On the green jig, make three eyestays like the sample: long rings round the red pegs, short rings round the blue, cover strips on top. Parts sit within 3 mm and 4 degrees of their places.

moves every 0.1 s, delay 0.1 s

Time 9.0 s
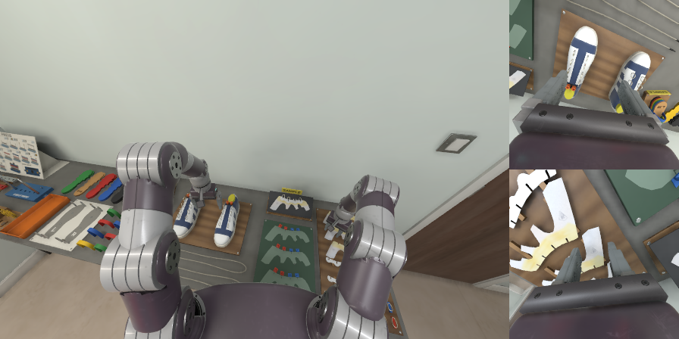C544 R603712355500600499424500564050e585594324 L451661359500600500400500502094e453554310

hold
hold
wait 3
R499498498
hold
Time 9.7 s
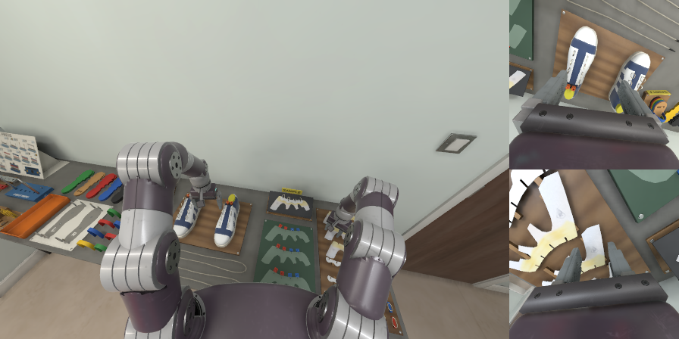C544 R603713355500600500424500565050e586595324 L451661359500600500400500502094e453554310

hold
hold
R501504499
R502510499500500501500
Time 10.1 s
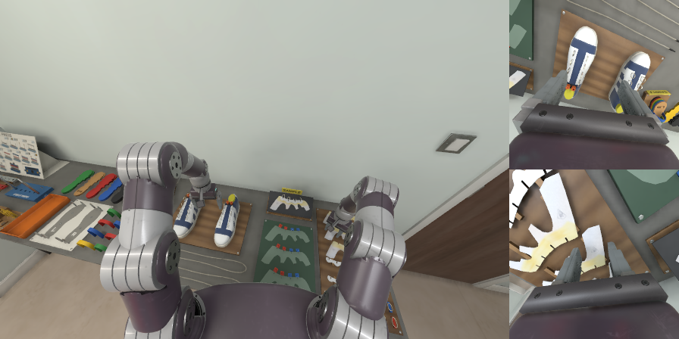C544 R603713355500600500424500565050e586595324 L451661359500600500400500502094e453554310

R501513499
R500511499
R500508498
R500505499
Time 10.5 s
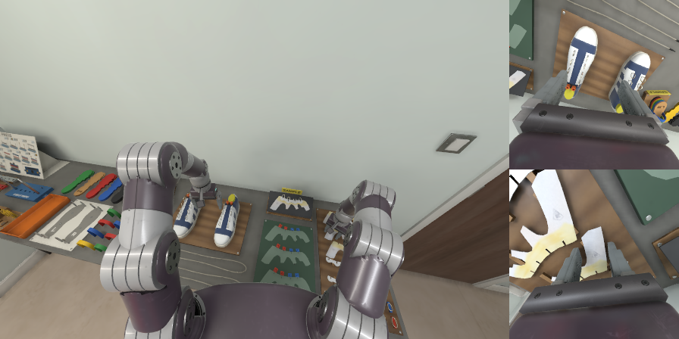C544 R604719355499600500424500565050e587600324 L451661359500600500400500502094e453554310

hold
R499500499
hold
hold
R500498500500500500496
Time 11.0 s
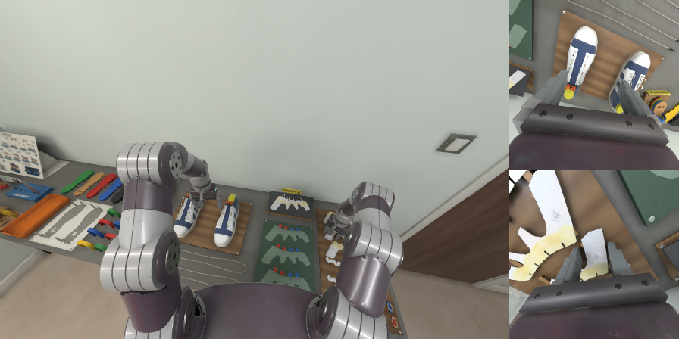C544 R604720355499600500424500565050e587601324 L451661359500600500400500502094e453554310

hold
R499499499500500500496
R499499499500500500496
R499499499500500500496
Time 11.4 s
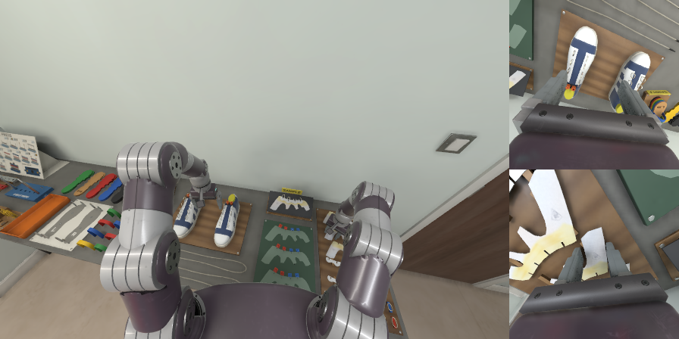C544 R604719355499600500424500565042e587601324 L451661359500600500400500502094e453554310

R500499499500500500496
R500499499500500500496
R500499499500500500496
R499499499
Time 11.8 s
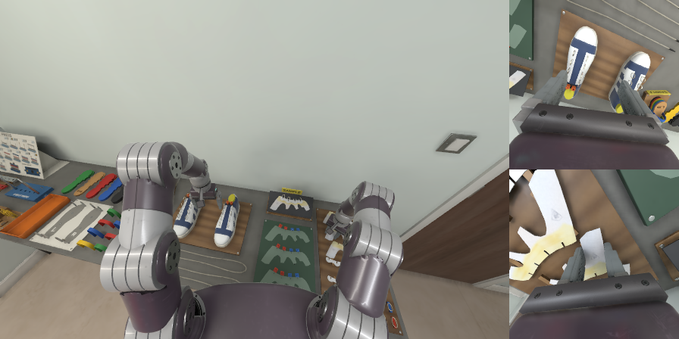C544 R604719355499600500424500565037e587601324 L451661359500600500400500502094e453554310

R499499499500500500496
R499498499
R499493499
R498486499
R493481499
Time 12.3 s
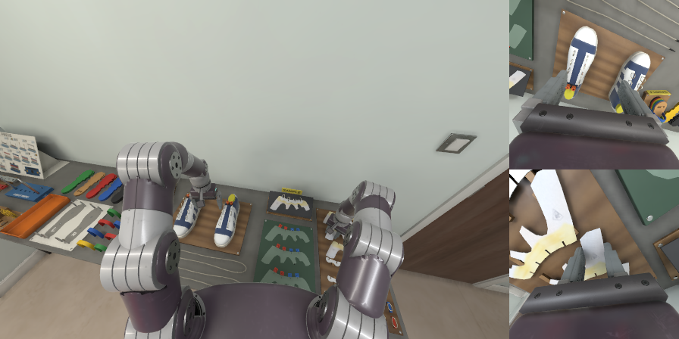C544 R603717355499600500424500565037e587598324 L451661359500600500400500502094e453554310

R486479499
R475481499
R464486499500500500500
R455492499
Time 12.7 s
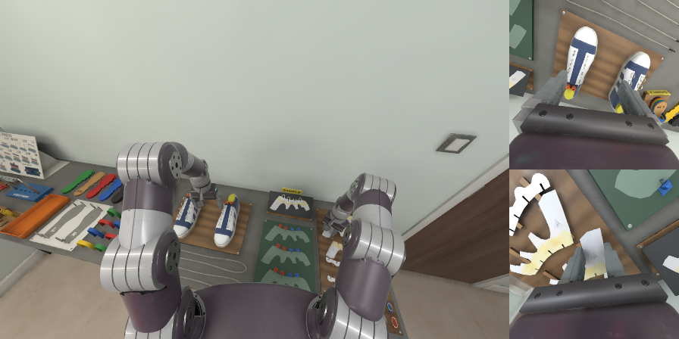C544 R593709355500600500424500565037e580590325 L451661359500600500400500502094e453554310

R450496499500500500500
R448498500
R448499499
R448499499
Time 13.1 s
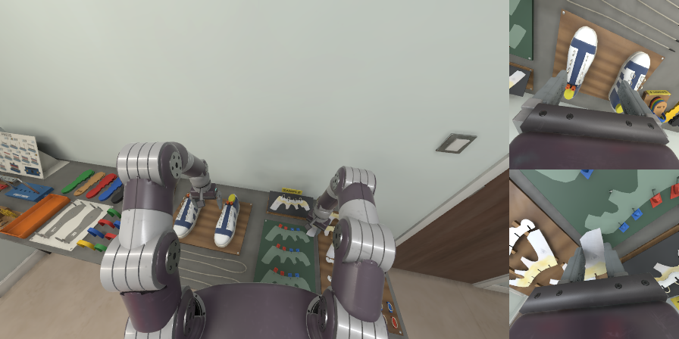C544 R571708355501600500424500565037e565587328 L451661359500600500400500502094e453554310

R448500499
R448500500
R448501500
R447504499
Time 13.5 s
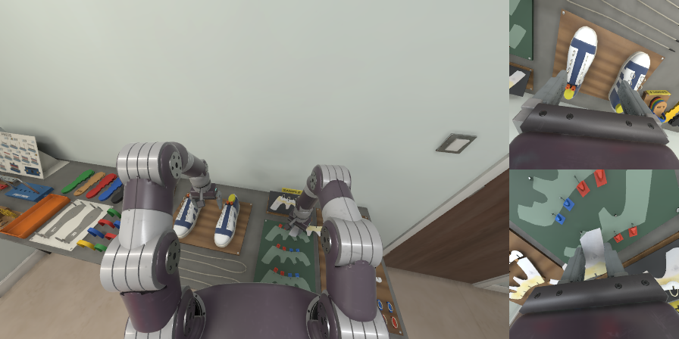C544 R549709355501600500424500565037e549586329 L451661359500600500400500502094e453554310

R449507499
R455509499
R463510500
R474509500
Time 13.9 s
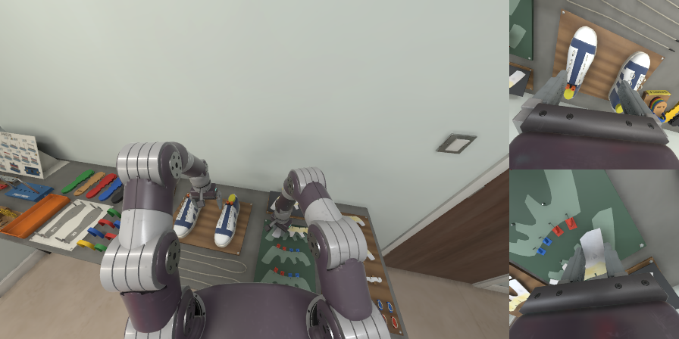C544 R529713355500600500424501565037e535590329 L451661359500600500400500502094e453554310

R485505500
R493502500
hold
hold
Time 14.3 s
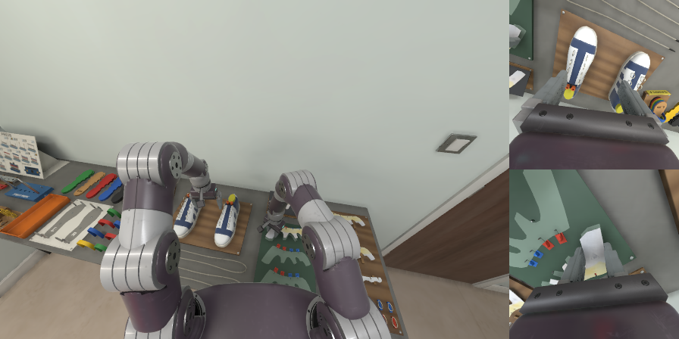C544 R525714355500600500424500565037e532592329 L451661359500600500400500502094e453554310

hold
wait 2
R502500499
hold
hold
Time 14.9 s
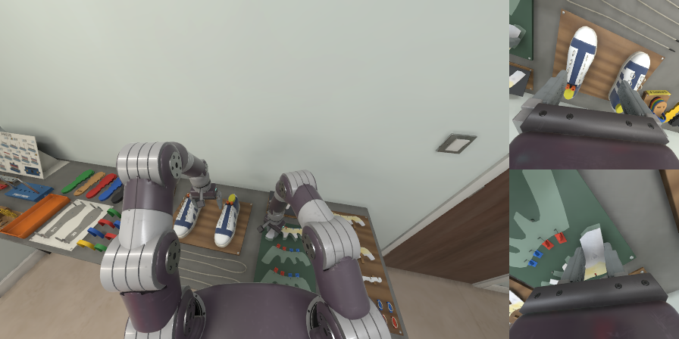C544 R525714355500600500424500565037e532592329 L451661359500600500400500502094e453554310

hold
R500501499
R500503499500501499500
R500505499
R500507499
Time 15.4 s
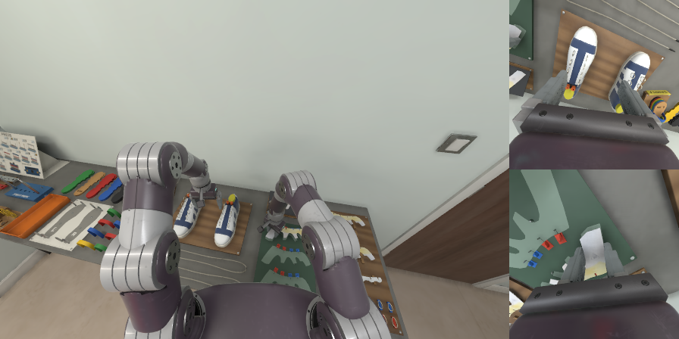C544 R525716355501600500424501566037e532594329 L451661359500600500400500502094e453554310

R500507499
R501507499
R501506499
R500504499
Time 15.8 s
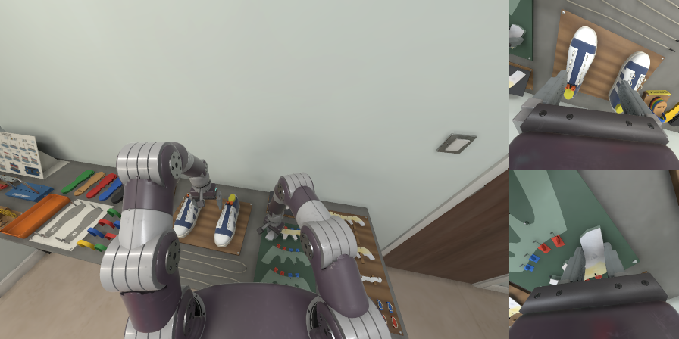C544 R525719355501600500424501566037e532597330 L451661359500600500400500502094e453554310

hold
hold
hold
R501499499500500500510
R501499499500500500508
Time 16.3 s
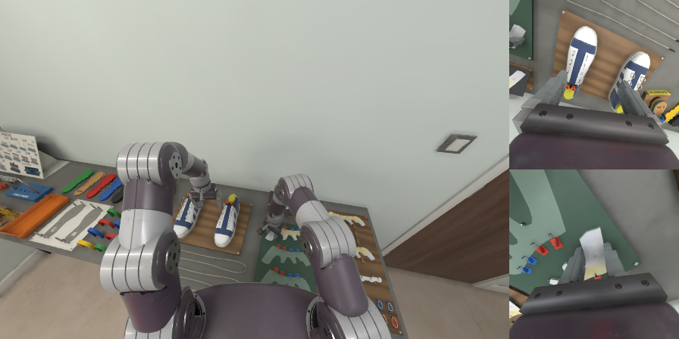C544 R525720355501600500424501566037e532597330 L451661359500600500400500502094e453554310

hold
hold
R500496499
R500490499
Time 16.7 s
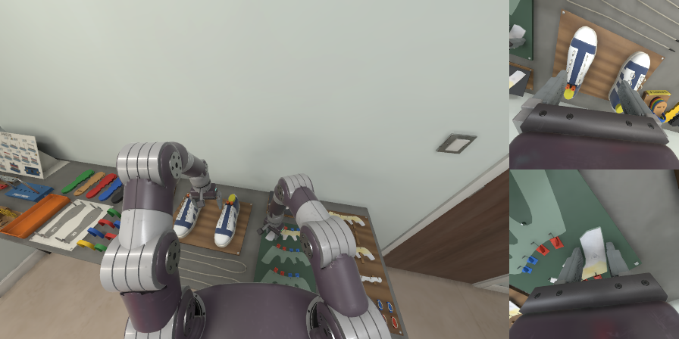C544 R525719355501600500424501566045e532597330 L451661359500600500400500502094e453554310

R503483500
R509478502
R518479504
R528484506
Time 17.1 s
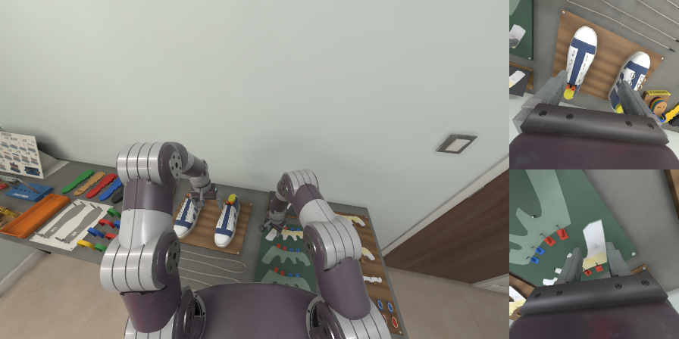C544 R529711356500600500424500566045e535589329 L451661359501600500400501502094e453554310

R538489508500500500500
R544494511
R547498512
R548499511500500500500
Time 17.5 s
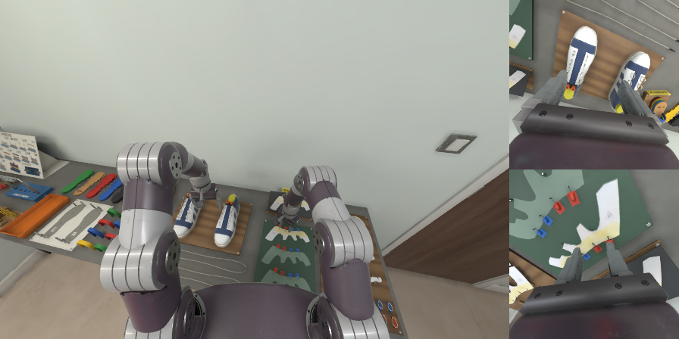C544 R547708361500600500424500565045e548588330 L451661359500600500400500502094e453554310

R548499511
R548499512
R548500512
R548500512
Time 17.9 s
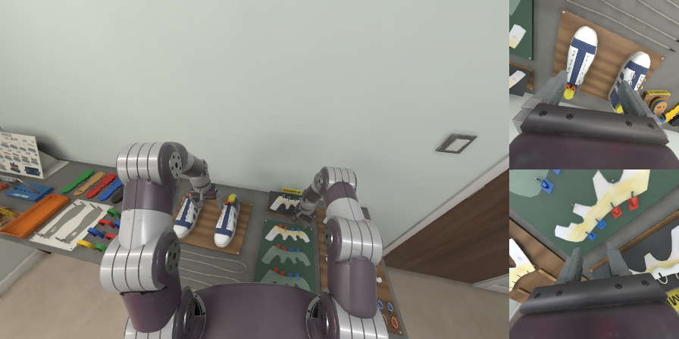C544 R568708366499600500424500565045e562591330 L451661359500600500400500502094e453554310

R548500512
R548501512
R548503512
R548506512
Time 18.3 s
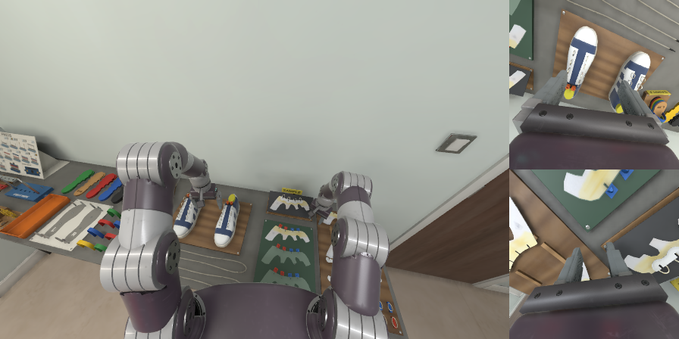C544 R589709372499600500424500565045e575597330 L451661359500600500400500502094e453554310

R544508511
R538510510
R529509508501499499500
R518507504
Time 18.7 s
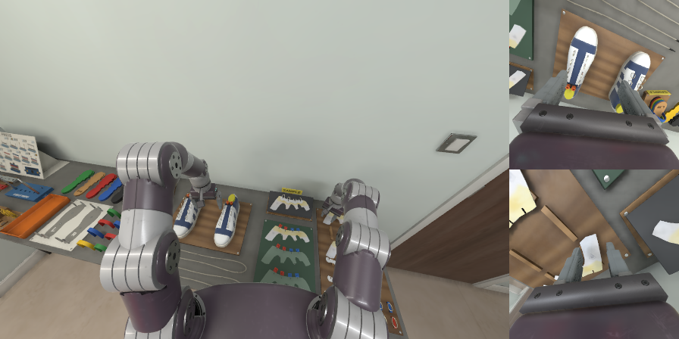C544 R606713376499600500424500565045e583609329 L451661359500600500400500502094e452554310

R509504501
hold
hold
R499499500
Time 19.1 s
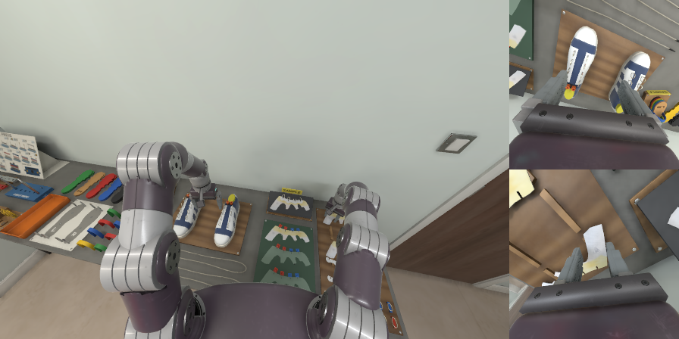C544 R608714376500600500424500565045e585611329 L451661359500600500400500502094e453554310

hold
hold
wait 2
R498498499
hold
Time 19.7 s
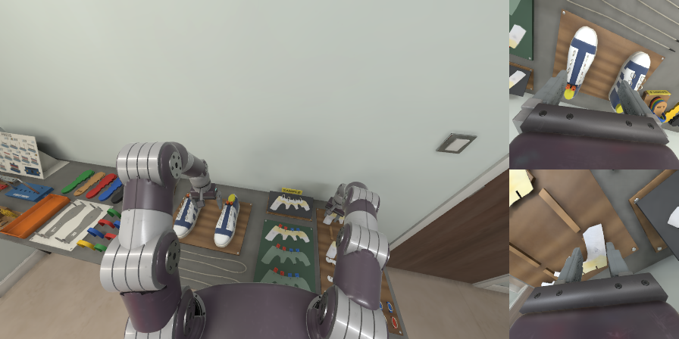C544 R608714377500600500424500565045e585611329 L451661359500600500400500502094e453554310

hold
R499499499
hold
R499499499500500500504
R500503499
R500507498
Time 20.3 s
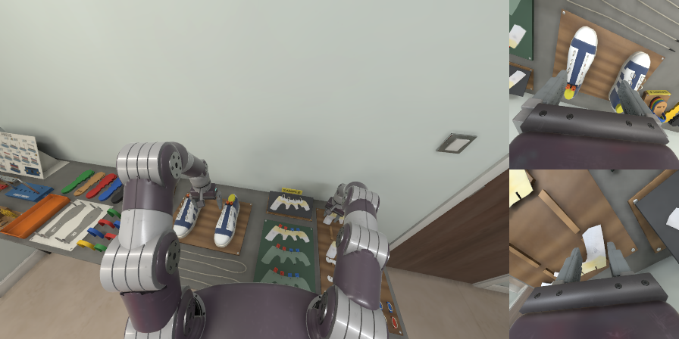C544 R608715377500600500424500565049e585612329 L451661359500600500400500502094e453554310

R499509498
R499509498
R499506499
R499504499
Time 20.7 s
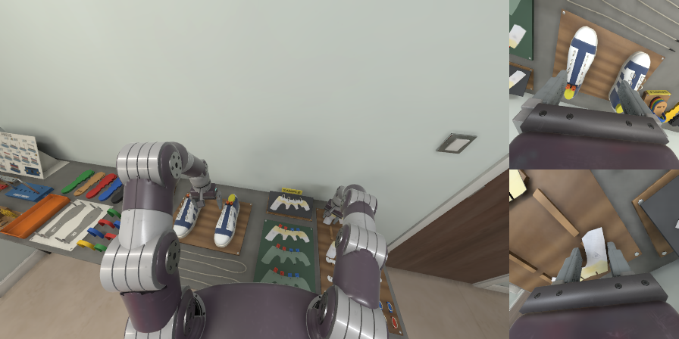C544 R608719376500600500424500565049e585616329 L451661359500600500400500502094e453554310

hold
hold
hold
R500499499500501500496
hold
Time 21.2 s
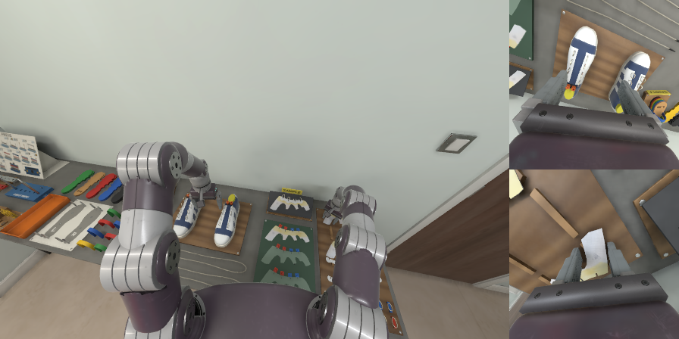C544 R608720376500600500424500565047e585616329 L451661359500600500400500502094e453554310

R499499499500500500496
hold
R499498499500500500496
hold
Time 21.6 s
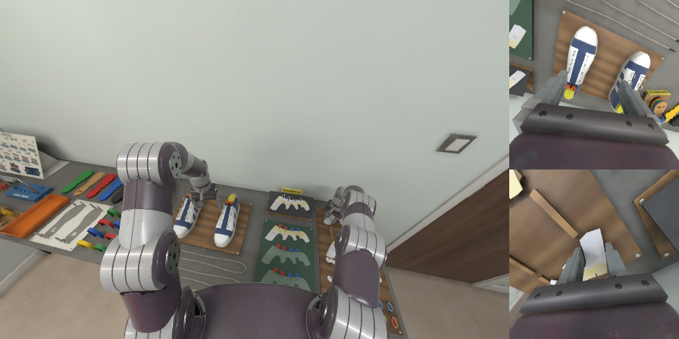C544 R608720376500600500424500565038e585616329 L451661359500600500400500502094e453554310

R500498499500500500496
hold
R499498499500500500496
R499493499
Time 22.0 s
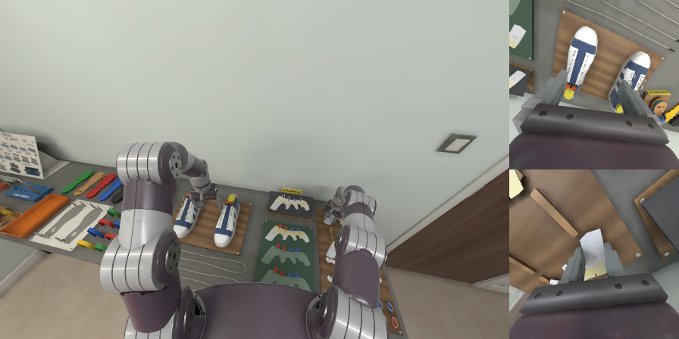C544 R608719376500600500424500565037e585616329 L451661359500600500400500502094e453554310

R498487498
R494482495
R487482492
R477485487
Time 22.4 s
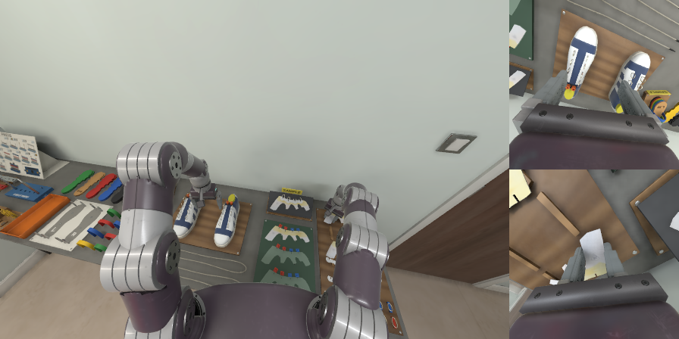C544 R606714375500600500424500565037e583608329 L451661359500600500400500502094e453554310

R468489481
R461493477
R456496475
R454498474
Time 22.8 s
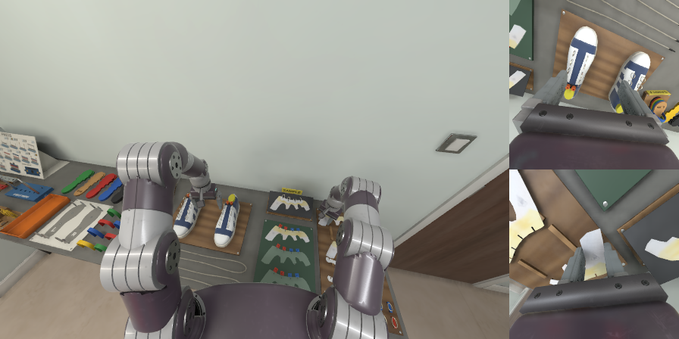C544 R592710368500600500424500565037e575595328 L451661359500600500400500502094e453554310

R454499473
R454499473e475484503 Le500502501
R454499474
R455499474
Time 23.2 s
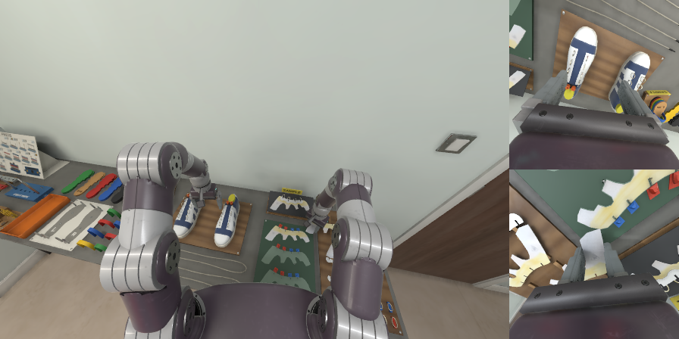C544 R572710357500600500424500565037e564588329 L451661359500600500400500502094e453555310

R454500473
R455500474
R455500474
R454500474
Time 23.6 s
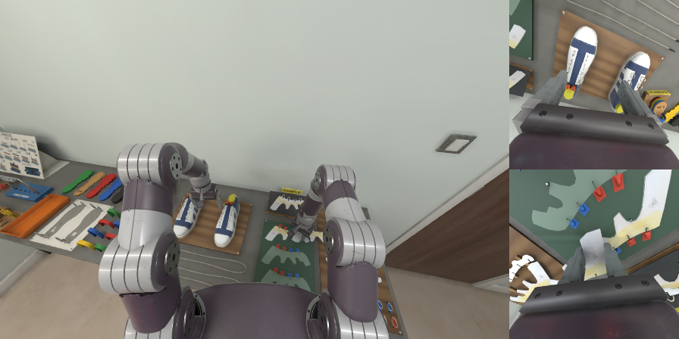C544 R553710346500600500424500565037e550585328 L451661359500600500400500502094e453555310

R454501474500499500500
R455504475
R456507476
R461509479e464510484 Le500500501
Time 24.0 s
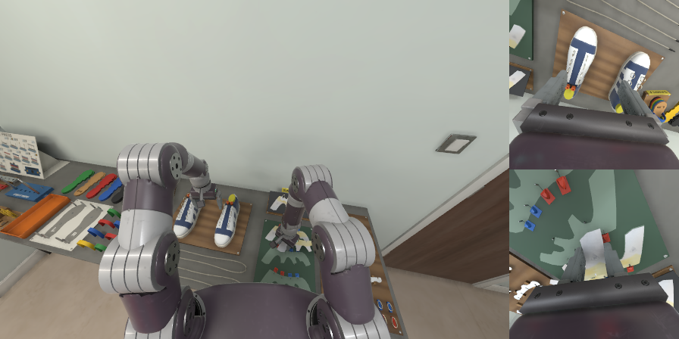C544 R533712334500600500424500565037e532585326 L451661359500600500400500502094e453555310

R468509483e473511481 Le500499501
R477507489e483509485 Le500499501
R486505494
R493502498
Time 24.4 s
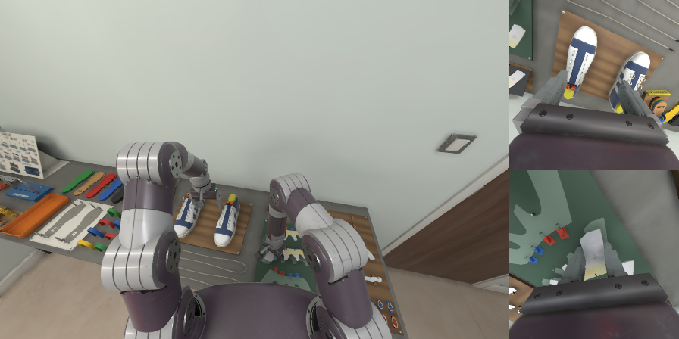C544 R521715328500600500424500565037e523589320 L452661359500600500400500502094e453554310

hold
hold
hold
hold
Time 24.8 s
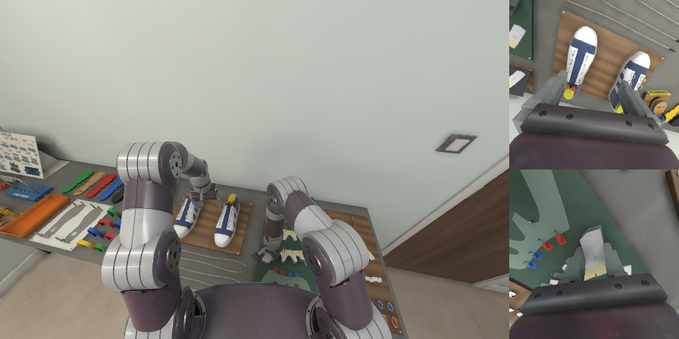C544 R520716327500600500424500565037e523589319 L451661359500600500400500502094e453554310

hold
R501500499
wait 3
R500501500
R500502500500501500500
R500504499
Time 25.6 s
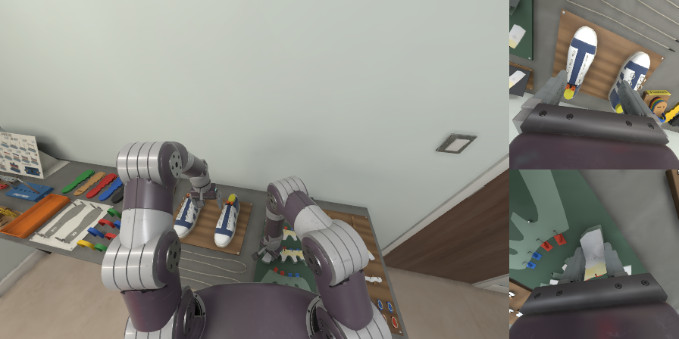C544 R519716328500600500424500565037e523590320 L451661359500600500400500502094e453554310

R500505499
R500505499
R500505499
R501504499
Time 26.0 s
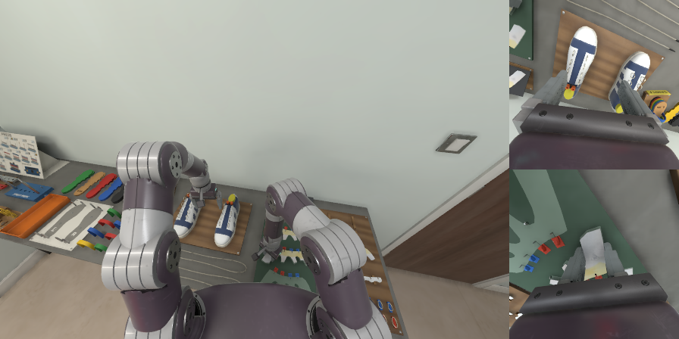C544 R519719328500600500424500565037e523592320 L451661359500600500400500502094e453554310

R501502500
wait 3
R500500498500500500510
R500500498500500500508
R501499499
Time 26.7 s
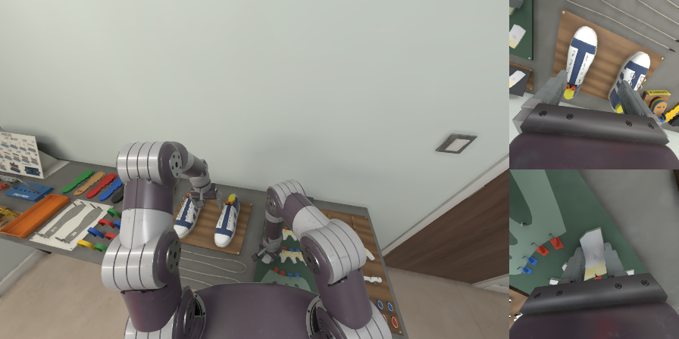C544 R519720328500600500424500565037e523593320 L451661359500600500400500502094e453554310

hold
hold
hold
R500496499
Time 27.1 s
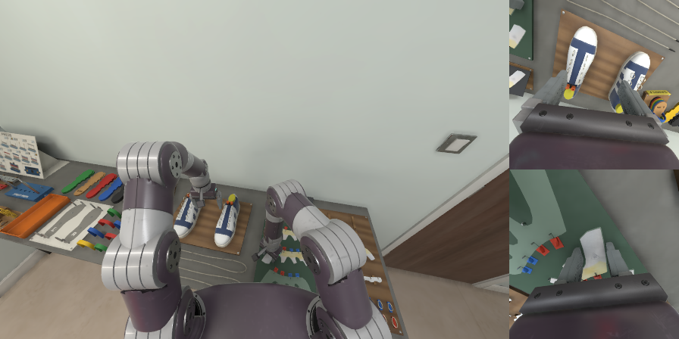C544 R519720328500600500424500565045e523593320 L451661359500600500400500502094e453554310

R500490499
R504484499
R510479499
R519479500
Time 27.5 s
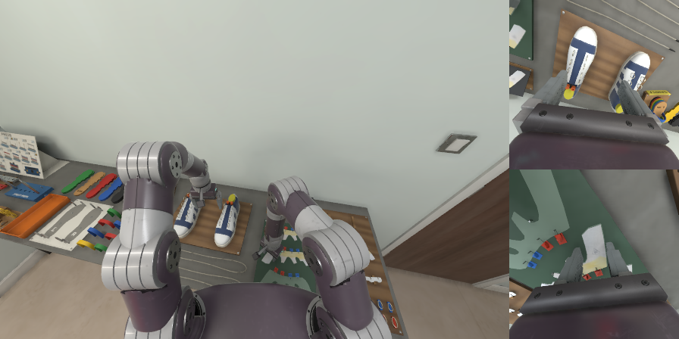C544 R521713328500600500424500565045e525587319 L452661359501600500400500502094e453554310

R531484501
R542490502e537491503 Le500500501
R549495501e542496503
R553498500e545499504
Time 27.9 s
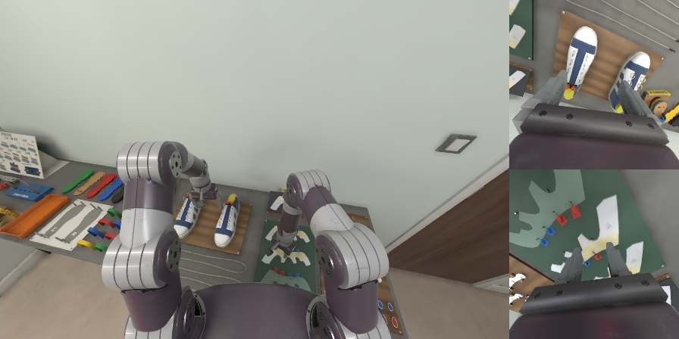C544 R538708329500600500424500565045e540582319 L451661359501600500400501502094e453554310

R553500500
R552501501
R551500502500500500500
R552500503e543503492 Le500500501
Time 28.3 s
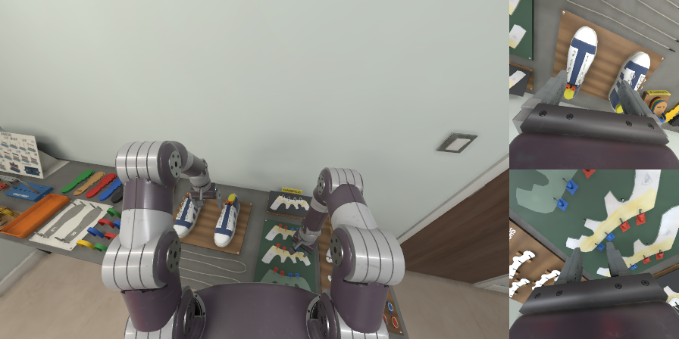C544 R561708330500600500424500565045e560581320 L451660359500600500400500502094e453554310

R553500504e540505486 Le500499501
R554502505e538507485 Le500499501
R554505503
R549508502
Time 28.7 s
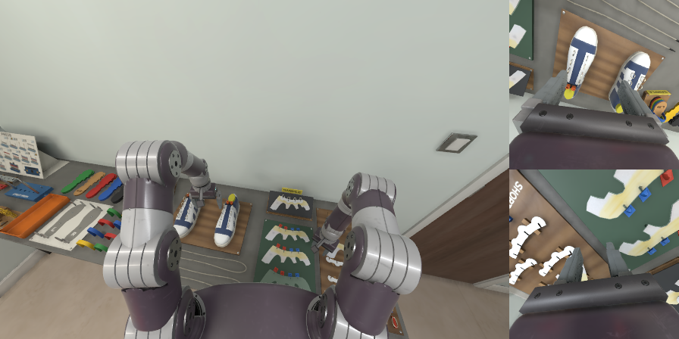C544 R584709332499600500424499565045e577584315 L451660359500600500400500502094e453554310

R542510502
R533509502
R521507501
R511504500
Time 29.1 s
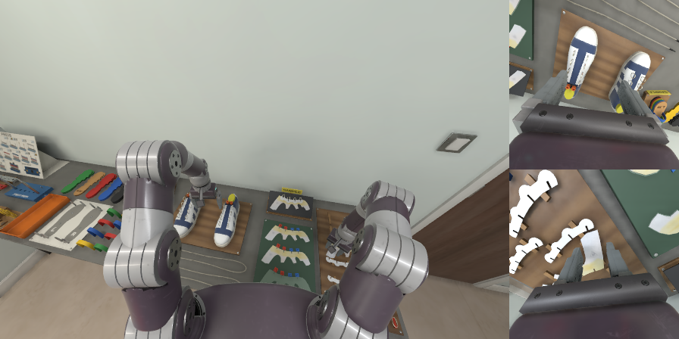C544 R598713333499600500424500565045e586589313 L451660359500600500400500502094e452554310

hold
hold
hold
R500499499
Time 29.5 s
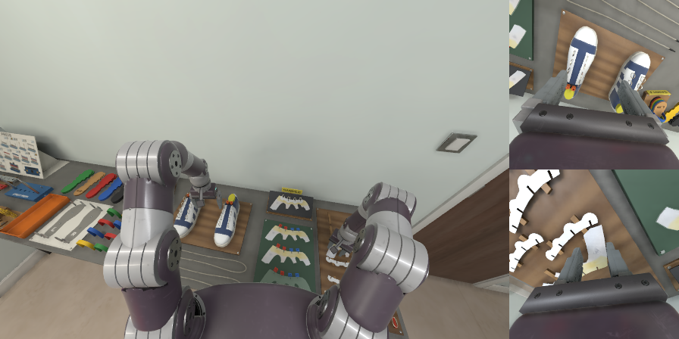C544 R599714333500600500424500565045e587590314 L451660359500600500400500502094e453554310

R500500499500500500504
R500503500
R499507500
R499509500
R499508500
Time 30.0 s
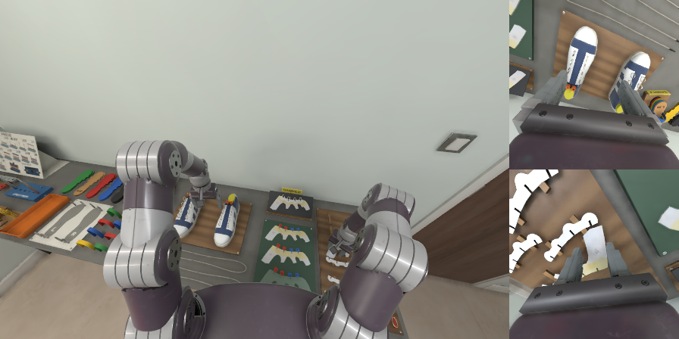C544 R599716333500600500424500565049e587593314 L451660359500600500400500502094e453554310

R499506499
R500503499
R500501499
hold
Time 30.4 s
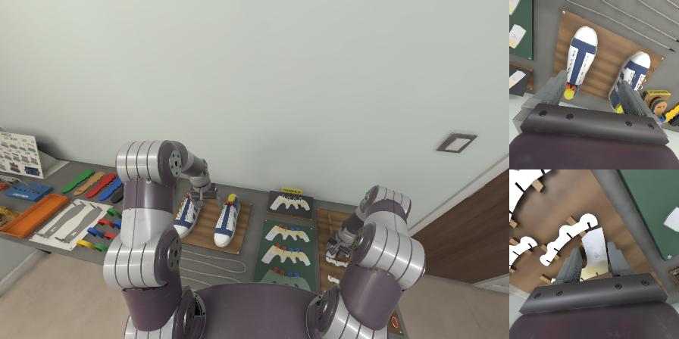C544 R600719333500600500424500565049e588595315 L451660359500600500400500502094e453554310

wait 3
R499499499
hold
R499499499
hold
R499499499
hold
R499499499500500500496
hold
